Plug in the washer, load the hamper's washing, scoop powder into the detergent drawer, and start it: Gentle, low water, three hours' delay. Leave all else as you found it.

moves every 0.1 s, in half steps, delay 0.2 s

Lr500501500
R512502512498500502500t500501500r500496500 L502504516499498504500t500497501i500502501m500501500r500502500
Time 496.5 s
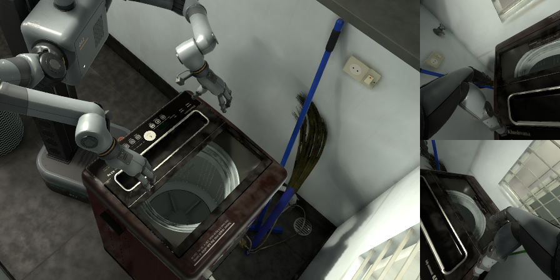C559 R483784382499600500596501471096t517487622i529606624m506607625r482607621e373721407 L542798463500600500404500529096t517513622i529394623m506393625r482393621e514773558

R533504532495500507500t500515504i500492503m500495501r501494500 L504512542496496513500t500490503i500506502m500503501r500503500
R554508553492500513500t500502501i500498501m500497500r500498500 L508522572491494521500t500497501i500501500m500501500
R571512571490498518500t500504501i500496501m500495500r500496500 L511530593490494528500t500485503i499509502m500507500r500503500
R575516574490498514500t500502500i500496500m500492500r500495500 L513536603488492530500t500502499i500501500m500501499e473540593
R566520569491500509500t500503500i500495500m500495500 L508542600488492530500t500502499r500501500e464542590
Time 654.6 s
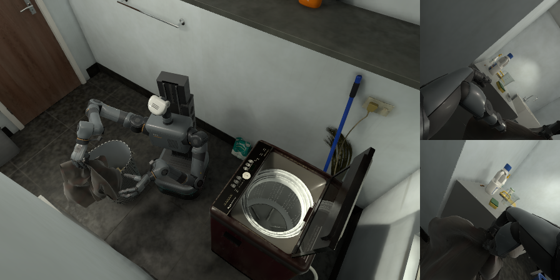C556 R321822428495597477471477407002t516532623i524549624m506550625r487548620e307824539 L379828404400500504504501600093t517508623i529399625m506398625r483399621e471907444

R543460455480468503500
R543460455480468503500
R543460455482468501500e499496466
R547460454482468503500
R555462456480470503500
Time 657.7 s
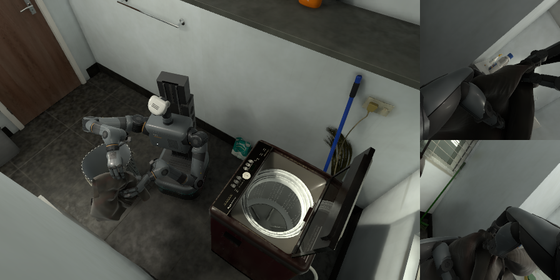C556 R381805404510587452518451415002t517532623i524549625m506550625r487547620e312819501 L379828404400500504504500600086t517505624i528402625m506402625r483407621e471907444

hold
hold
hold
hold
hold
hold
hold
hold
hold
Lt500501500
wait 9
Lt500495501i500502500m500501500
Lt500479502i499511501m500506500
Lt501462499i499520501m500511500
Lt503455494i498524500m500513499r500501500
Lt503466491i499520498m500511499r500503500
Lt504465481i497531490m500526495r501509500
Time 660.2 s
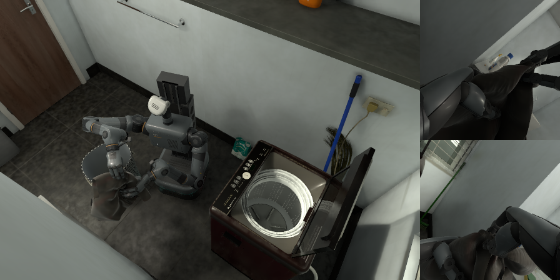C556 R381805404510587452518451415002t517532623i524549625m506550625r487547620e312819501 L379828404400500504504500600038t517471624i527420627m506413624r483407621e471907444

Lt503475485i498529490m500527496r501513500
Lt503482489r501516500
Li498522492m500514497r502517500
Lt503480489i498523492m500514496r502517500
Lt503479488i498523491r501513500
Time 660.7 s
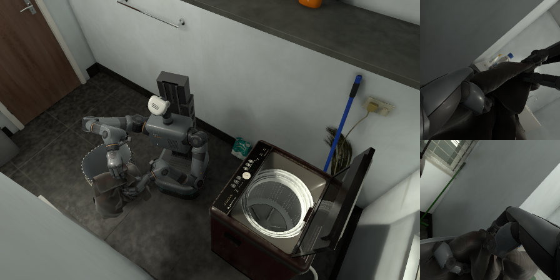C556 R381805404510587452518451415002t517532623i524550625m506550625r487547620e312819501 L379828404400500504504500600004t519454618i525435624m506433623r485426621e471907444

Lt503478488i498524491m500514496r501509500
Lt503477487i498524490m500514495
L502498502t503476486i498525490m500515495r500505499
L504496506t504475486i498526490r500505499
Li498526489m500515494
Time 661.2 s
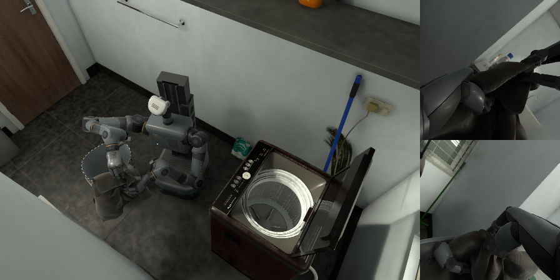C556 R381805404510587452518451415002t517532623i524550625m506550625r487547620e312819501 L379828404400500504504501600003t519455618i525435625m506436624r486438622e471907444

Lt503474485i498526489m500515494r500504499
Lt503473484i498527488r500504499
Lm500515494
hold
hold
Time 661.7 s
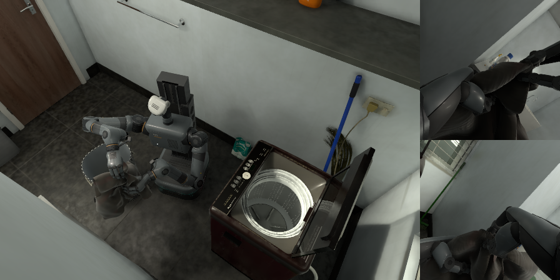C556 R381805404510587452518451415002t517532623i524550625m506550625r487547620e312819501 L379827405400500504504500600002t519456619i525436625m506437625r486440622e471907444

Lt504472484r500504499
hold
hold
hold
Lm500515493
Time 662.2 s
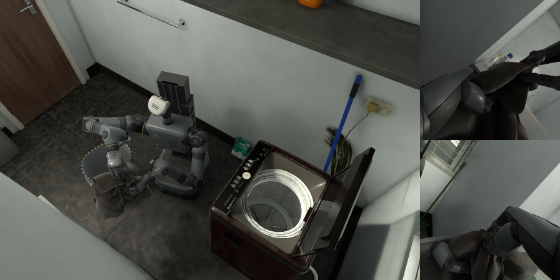C556 R381805404510587452518451415002t517532623i524550625m506550625r487547620e312819501 L379827405400500504504501600002t519456619i525436625m506437625r486441622e471907444

hold
hold
hold
hold
hold
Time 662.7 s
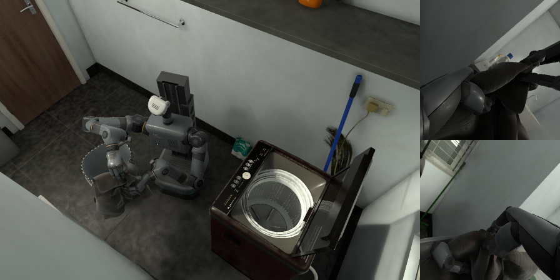C556 R381805404510587452518451415002t517532623i524550625m506550625r487547620e312819501 L379827405400500504504501600002t519456619i525436625m506437625r486441622e471907444

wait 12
Ri498473485
Rt504534485i499482491m500493495r500503500
Rt501508497i501508500m500512499r499516502
Rt500485501i502525501m500528501r498527502
Rt500478501i503529500m500524500r497528501
Rt499475501i503527498m500523498
Rt500489500i501512499m500510499r499510499
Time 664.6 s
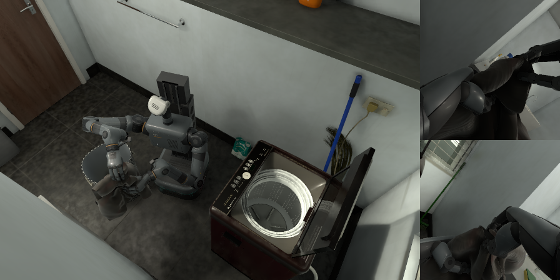C556 R381805404510587452519450415033t517522624i526571626m506573626r485572622e312819501 L379827405400500504504501600002t519455619i525436625m506437625r486441622e471907444

Rt500497500i500502500m500503500
Rt500501500
hold
hold
hold
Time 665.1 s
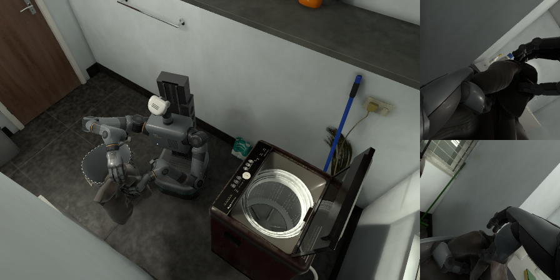C556 R381805404510587452519450415053t517512624i527581625m506582625r484582621e312819501 L379827405400500504504500600002t519456619i525436625m506438625r486441622e471907444

hold
hold
R500500502
hold
hold
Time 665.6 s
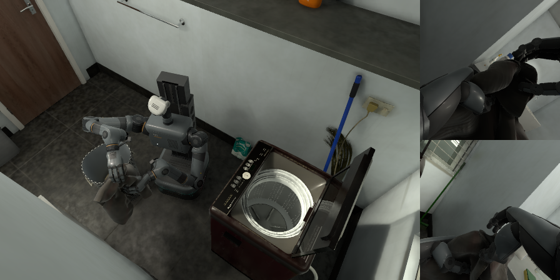C556 R381805404510587452519450415053t517512623i527581625m506581625r484582621e312819501 L379827405400500504504500600002t519456619i525436625m506438625r486441622e471907444

hold
hold
hold
hold
R497478520t500498500i500502500m500502500r500502500
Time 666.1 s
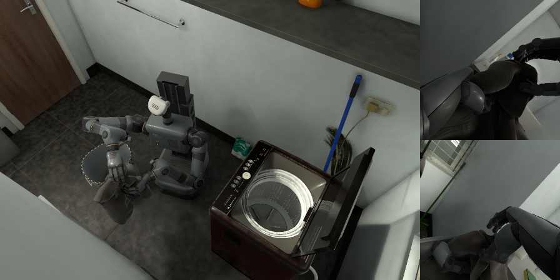C556 R381805404510587452519450415053t517512623i527581625m506581625r484582621e311819501 L379827405400500504504500600002t519456619i525436625m506438625r486441622e471907444

R489456540t500497500i500503500
R476444553t500493500i501507500m500507500r499507500
R462450551500502500500t500498500i500502500m500502500r500502500
R453490538506512500500t500495500i500504500m500505500r500505500
R449536524514522500500t500497500m500502500r500502500
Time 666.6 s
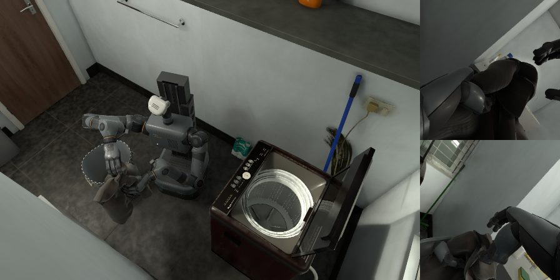C556 R376795413510587451518450415062t517508624i527586625m506586625r484587621e310817508 L379827405400500504504501600002t519456619i525436625m506438625r486441622e471907444

R446564516518528499500t500496500i500503500m500503500r500503500
R441572518518530499500i500502500m500502500r500502500e489508544
R439576520520532499500e489508544
R439576522520532499500t500499500i500502500m500502500
R437578520520532501500t500499500r500501500
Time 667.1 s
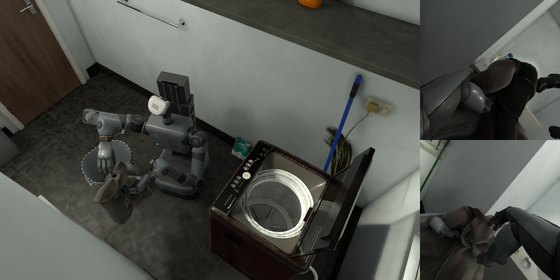C556 R361810420500593463495463407069t517504624i527589625m506590625r484590621e307819519 L379827405400500504504501600002t519456619i525436625m506438625r486441622e471907444

R437578522520532501500t500499500
R437578524520532499500t500499500r500501500
R435578524520532499500t500499500i500501500m500501500r500501500
R435578524518532499500
R437578526518532499500t500499500r500501500
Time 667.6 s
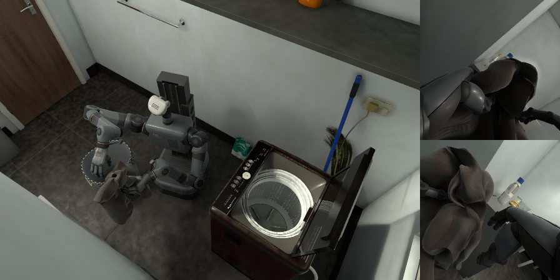C556 R343832427492598482467480408072t517502624i528591625m506591625r483591621e306823528 L379827405400500504504500600002t519456619i525436625m506438625r486441622e471907444

R437578528518532499500r500501500
R437580528520532499500t500499500i500501500m500501500r500501500
R437578530518532499500r500501500
R439580532518532501500t500499500i500501500m500501500r500501500
R441578534516530501500
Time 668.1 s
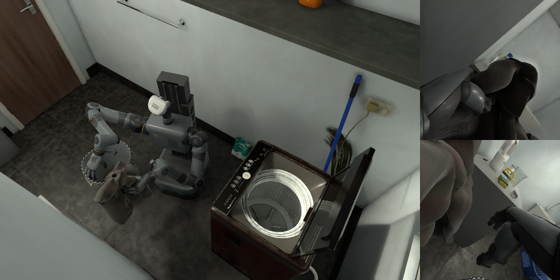C556 R326853435491600501441496419074t516501624i528592625m506592625r483592621e305826535 L379827405400500504504500600002t519456619i525436625m506438625r486441622e471907444

R439580534516530501500t500499500i500501500m500501500r500501500
R441580538516532501500
R443580540516532501500t500499500i500501500m500501500r500501500
R445578544514530502500m500501500r500501500
R448578548514530500500t500499500i500501500m500501500r500501500
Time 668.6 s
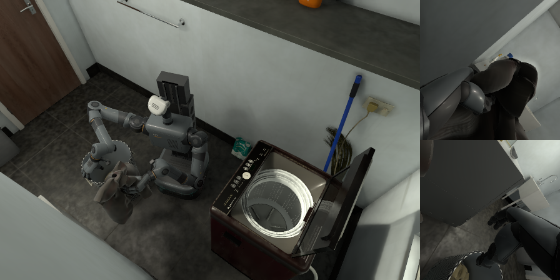C556 R310875446493598519420506440077t516500624i528593625m506593625r483593621e305828539 L379827405400500504504500600002t519456619i525436625m506438625r486441622e471907444

R450578552514530500500m500501500r500501500
R452578554512528502500t501499500i500501500m500501500r500501500
R456576559510528502500
R458572565508526502500t500499500i500501500m500501500r500501500
R462566573508524502500t500499500
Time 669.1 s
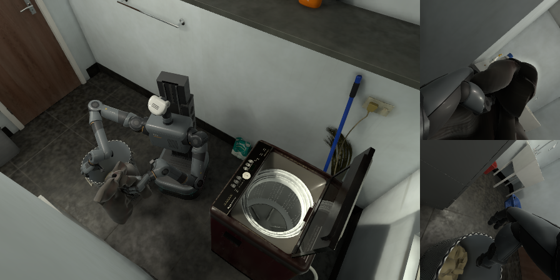C556 R297896460500595531407511465079t517499624i528594625m506595625r483595621e306829544 L379827405400500504504500600002t519456619i525436625m506438625r486441622e471907444

R467560581506524502500t500499500i500501500m500501500r500501500
R475550583502522502500m500501500r500501500e519490543
R481542583502518502500t500499500i500501500m500501500r500501500
R488532574500514502500m500501500r500501500
R494524564500510504500
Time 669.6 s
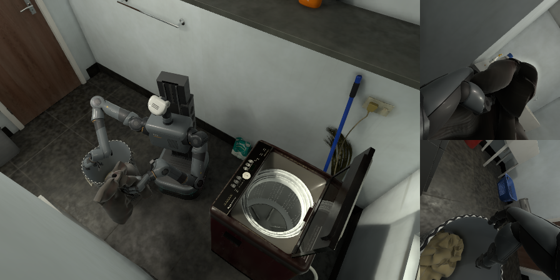C556 R289911482505594535402511485082t517497623i528596625m506596625r483596621e311827554 L379827405400500504504501600002t519456619i525436625m506438625r486441622e471907444

R499510536500506502500
R500502512
hold
hold
hold
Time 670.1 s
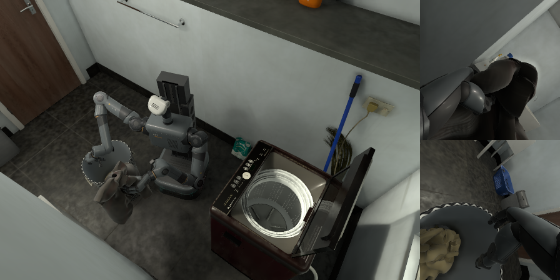C556 R289914490506594534401510491083t517497623i528596625m506596625r483596621e314824558 L379827405400500504504500600002t519456619i525436625m506438625r486441622e471907444

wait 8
R494526504496498498500
R490556510494496496500
R491584516490496494500
R491600520486496492500
R497606524486494492500
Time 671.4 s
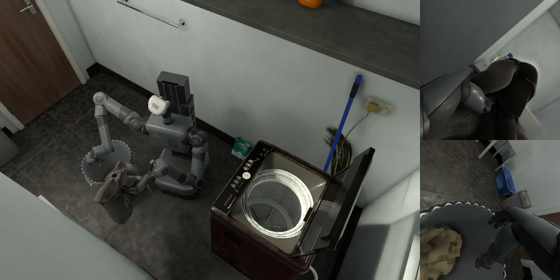C556 R287922492507595532401511489083t517497623i528596625m506596625r483596621e313825557 L379827405400500504504500600002t519456619i525436625m506438625r486441622e471907444

R503606526486494494500
R509608526486494494500
R513608524486494494500
R517606521486492494500
R517606521488492492500
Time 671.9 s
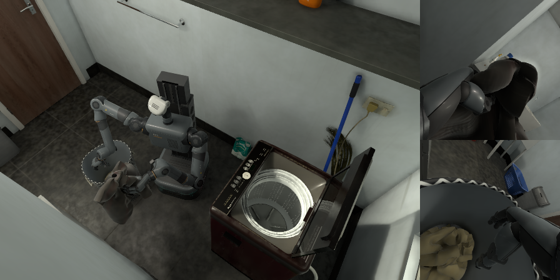C556 R288951498512597521403516482083t517497623i528596625m506596625r483596621e307832550 L379827405400500504504500600002t519456619i525436625m506438625r486441622e471906444

R517608519492492492500
R515608516494492492500
R512604510494494492500
R510596508496494494500e489574464
R510584504496494494500e495568470
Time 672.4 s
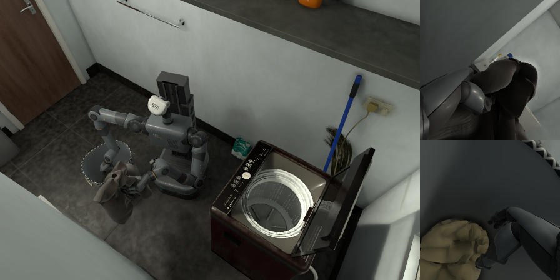C556 R292980502517598514406520473083t517497623i528596625m506596625r483596621e301849541 L379827405400500504504500600002t519456619i525436625m506438625r486441622e471906444

R508566502498494494500e499556480
R504538502e500530486
Re500510494
hold
hold
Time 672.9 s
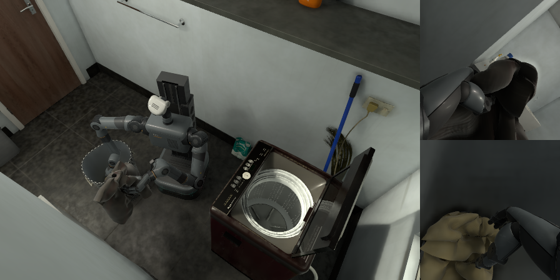C556 R294997503521597512408524469083t517497623i528596625m506596625r483596621e301861536 L379827405400500504504501600002t519456619i525436625m506438625r486441622e471907444

L500500502
hold
hold
hold
hold
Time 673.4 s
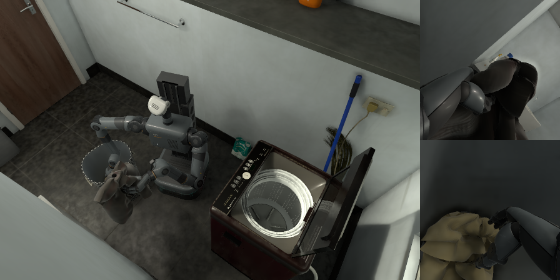C556 R294997503521597512408524469083t517497623i528596625m506596625r483596621e301861536 L379827405400500504504500600002t519456619i525436625m506438625r486441622e471907444

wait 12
R498524502500502498500
R498550504500504496500
R496574504502504494500e512570494
R496588500504506494500e520584497
R500596502506508494500e526590485
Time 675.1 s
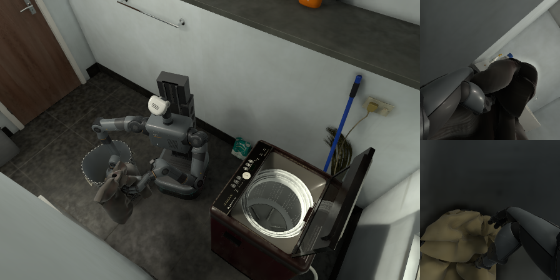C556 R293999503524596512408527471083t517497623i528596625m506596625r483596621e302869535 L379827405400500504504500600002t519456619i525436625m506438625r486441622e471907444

R502594500506508496500e529588469
R506592498508510500500e537586463
R512592496508510502500
R516582495508510504500
R514568498508508508500
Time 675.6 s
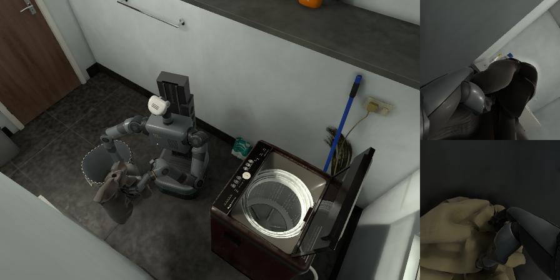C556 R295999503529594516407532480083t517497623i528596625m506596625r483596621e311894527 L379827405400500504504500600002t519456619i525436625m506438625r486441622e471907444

R512550498
R510536500502502504500
R506522500
R504510502500502502500
R502504502i500499500
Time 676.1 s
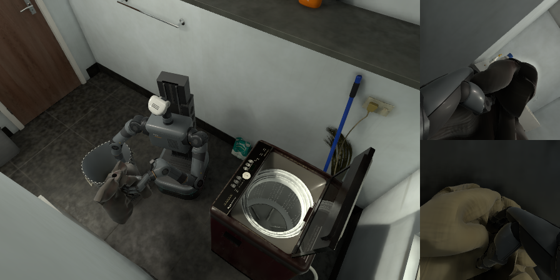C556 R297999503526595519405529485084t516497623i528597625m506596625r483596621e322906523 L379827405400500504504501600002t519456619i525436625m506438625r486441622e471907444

hold
Ri500499499
Rm500501500
Rt501501501
hold
Rt501505501i499493501m500497500r500497500
Rt500504500i499492501m500495500r500496500
Ri499493501m500495500r500495500
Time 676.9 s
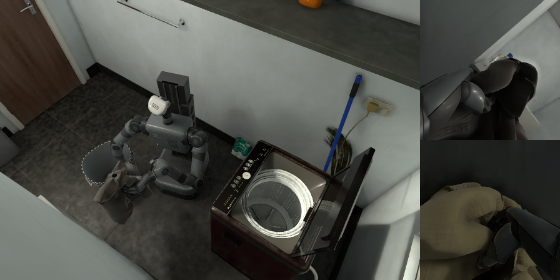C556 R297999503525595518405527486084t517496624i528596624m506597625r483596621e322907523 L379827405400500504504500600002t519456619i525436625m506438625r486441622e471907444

Rt500503499i499494500m500495500r500495500
Rt500504500m500495500r500495500
Rt500505500i500495500m500495500r500495500
Rt500506500i499495500m500495500r500495500
Rt501506500i499495500m500495500r500495500
Rt501506500i500495500m500495500r500495500
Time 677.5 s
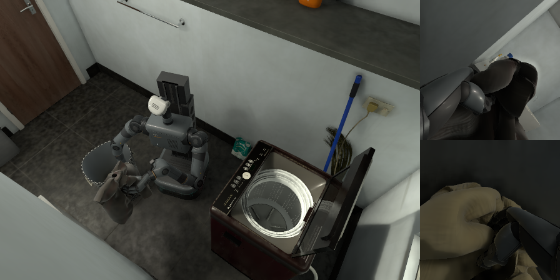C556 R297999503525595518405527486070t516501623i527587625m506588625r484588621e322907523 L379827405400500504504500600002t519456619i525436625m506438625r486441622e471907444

Rt500506500i500495500m500495500r500495500
Rt500507500i500495500m500495500r500495500
Ri500495500m500495500r500495500
Rt500506500i500495500m500495500r500495500
Rt500506500i500495500m500495500r500495500
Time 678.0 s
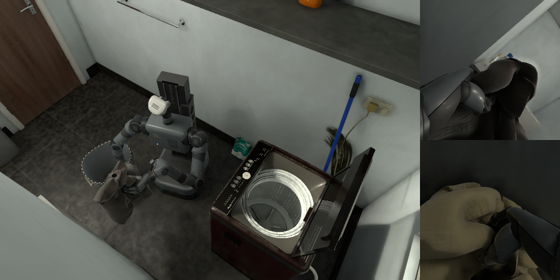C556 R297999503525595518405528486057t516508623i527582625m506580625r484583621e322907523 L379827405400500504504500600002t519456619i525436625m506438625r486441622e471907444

Rt500506500i500495500m500495500r500495500
Rt500505500i500495500m500495500r500495500
Rt500505500i500495500m500495500r500495500
Rt500505500i500495500m500495500r500495500
Rt500505500i499495500m500495500r500494500
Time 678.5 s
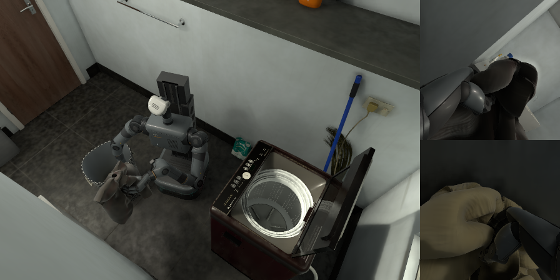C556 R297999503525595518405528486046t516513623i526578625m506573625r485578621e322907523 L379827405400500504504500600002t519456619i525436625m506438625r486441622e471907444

Rt500505500i499494500m500495500r501494500
Rt500505500i499494500m500495500r501494499
Rt500505500i499493500m500495500r501494499
Rt500505500i499493499m500495500r501494500
Rt500505500i499492499m500495500
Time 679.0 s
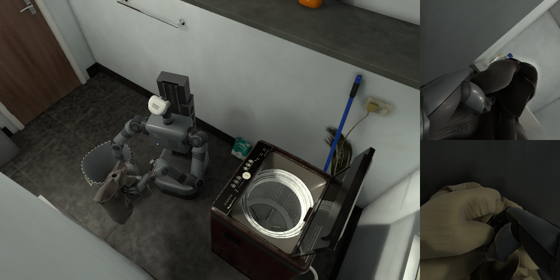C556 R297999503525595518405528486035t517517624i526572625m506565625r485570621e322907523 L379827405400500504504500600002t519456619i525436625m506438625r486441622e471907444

Rt500506500i499493500m500495500r500495500
Rt500506500m500494500r501494500
Rt500507500i499493500m500494500r501494500
Rt500507500i499491499m500494500r501494500
Rt500508500i499491499m500493500r501493499
